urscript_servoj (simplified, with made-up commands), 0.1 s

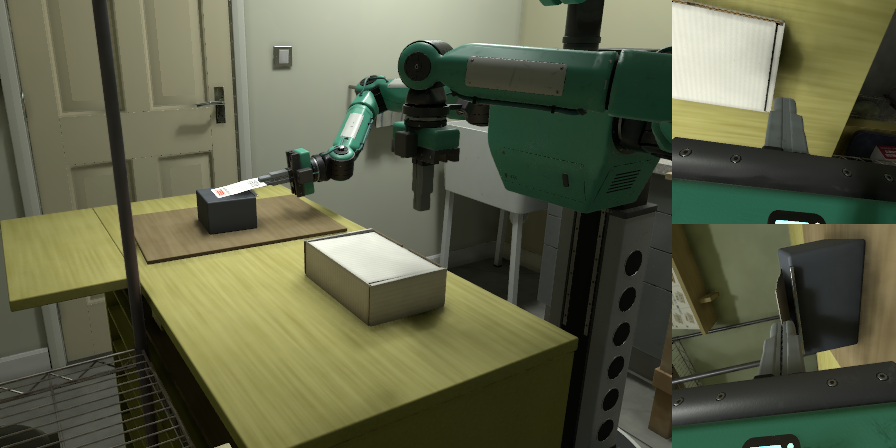R joints 77 82 -103 124 -25 -51 21, 607 -435 108, 99 -10 -12, -12 1 -99, 0. L joints 106 37 -95 97 -77 94 -122, 596 162 203, 0 1 -100, 3 100 1, 0. Torso joints 652. Base. Camera 1158 857 463, -48 -82 -32, -86 50 0
right: servoj([1.3404, 1.4332, -1.8039, 2.1595, -0.4411, -0.8875, 0.3629])
right: rq_move(255)
left: servoj([1.8575, 0.6377, -1.6526, 1.6913, -1.3420, 1.6338, -2.1207])
left: rq_move(255)
set_torso([0.652])
set_base([0.000, 0.000, 0.0000])

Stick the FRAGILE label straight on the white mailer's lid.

right: servoj([1.4106, 1.4664, -1.7555, 2.1952, -0.2613, -0.8234, 0.2036])
